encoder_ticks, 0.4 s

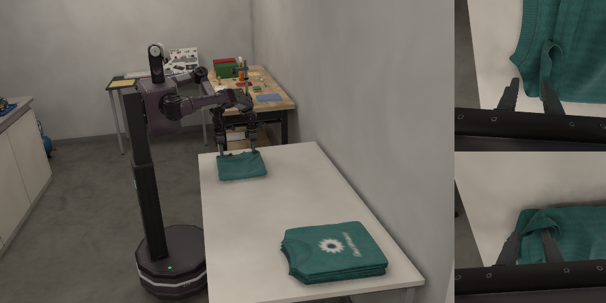R joints 91 -3 -126 53 -62 21 -14, 576 -31 44, 0 -3 -100, -26 -97 3, 34. L joints 98 14 -125 105 -54 -1 -16, 387 32 41, -1 -3 -100, -26 -97 4, 34. Torso joints 756. Base. Camera -292 -2077 1048, 29 86 -41, 93 -35 -7
3082,2013,615,2650,1341,2282,1886,34,3159,2202,630,3247,1429,2039,1869,34,756,0,0,2048

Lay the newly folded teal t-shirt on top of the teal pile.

3101,2028,637,2675,1340,2279,1893,34,3185,2208,640,3266,1398,2050,1881,34,756,0,0,2048
